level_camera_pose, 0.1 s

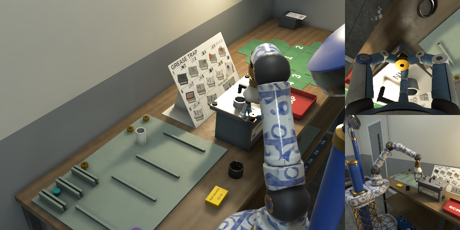R 295 881 1193, 0 100 0, -93 0 37, 22, tips 0 -20 132, 15 10 131, -13 13 131. Base. Camera 1057, 0 59 81, 100 1 0
R574720548500600500407500537022t500500500i500500500m500500500 B500500500

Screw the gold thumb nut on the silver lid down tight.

R574720548500600500408500539008t500501499i497499499m501497498
